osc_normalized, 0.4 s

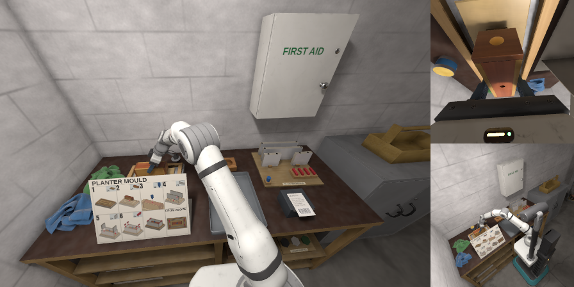R 619 454 123, 0 56 -83, -100 0 0, 57. Base. Head -5 36. Camera 11 143 704, 81 -7 -59, -9 -100 0

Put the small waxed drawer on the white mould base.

[0.004, 0.003, -0.016, 0.000, 0.000, 0.000, 0.14, 0.000, 0.000, 0.000, 0.000, 0.000]
